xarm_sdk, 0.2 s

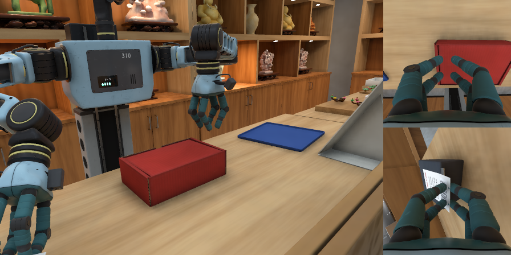R 645 -388 84, 67 -33 -67, -60 30 -74, 1, tips 18 -8 131, 19 9 132, -19 9 131, -19 -9 131. L 514 81 155, 0 0 -100, 0 -100 0, 13, tips 19 15 131, 19 -15 131, -19 -15 131, -19 14 131. Base. Camera 1019 -364 342, -76 58 -28, 61 79 -4
right.set_servo_cartesian([645.4, -387.6, 84.1, -132.2, 0.3, -116.3])
right.set_gripper_position(7)
right.move_thumb(18.3, -8.0, 131.4)
right.move_index(18.6, 9.2, 131.6)
right.move_middle(-18.6, 9.1, 131.5)
right.move_ring(-18.6, -8.7, 131.4)
left.set_servo_cartesian([514.1, 81.3, 155.2, 179.8, 0.0, 0.0])
left.set_gripper_position(102)
left.move_thumb(18.8, 14.7, 131.0)
left.move_index(18.6, -14.9, 130.9)
left.move_middle(-18.6, -15.1, 131.0)
left.move_ring(-18.6, 14.4, 131.2)
base.move(0.0, 0.0, 0.0)

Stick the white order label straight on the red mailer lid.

right.set_servo_cartesian([645.4, -387.6, 83.6, -132.2, 0.3, -116.3])
right.set_gripper_position(0)
right.move_thumb(18.3, -1.0, 127.9)
right.move_index(18.6, -2.3, 126.1)
right.move_middle(-18.6, -1.9, 126.0)
right.move_ring(-18.6, 1.8, 125.9)
left.set_servo_cartesian([514.1, 81.3, 155.1, 179.7, 0.0, 0.0])
left.set_gripper_position(104)
left.move_thumb(18.6, 15.5, 131.0)
left.move_index(18.6, -14.6, 130.7)
left.move_middle(-18.6, -14.7, 131.3)
left.move_ring(-18.6, 14.8, 131.3)
